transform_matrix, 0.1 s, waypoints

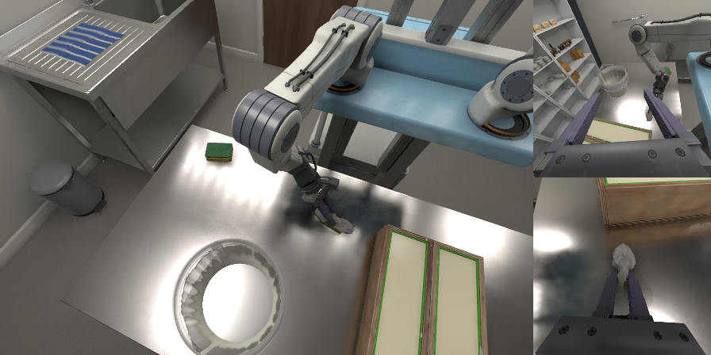R 515 -62 920, 19 68 -71, 96 -27 0, 16. L 564 158 1383, 34 -83 -43, -94 -33 -12, 80. Camera 852 -154 1649, -47 -19 -86, -38 93 0
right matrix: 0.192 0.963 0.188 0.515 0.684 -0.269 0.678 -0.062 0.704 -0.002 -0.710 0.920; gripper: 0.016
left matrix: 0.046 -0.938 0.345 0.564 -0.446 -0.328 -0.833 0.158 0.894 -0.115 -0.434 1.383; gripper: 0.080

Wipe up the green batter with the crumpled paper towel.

right matrix: 0.188 0.963 0.191 0.517 0.684 -0.268 0.678 -0.077 0.704 0.003 -0.710 0.921; gripper: 0.009
left matrix: 0.047 -0.937 0.345 0.565 -0.446 -0.328 -0.832 0.159 0.894 -0.115 -0.434 1.383
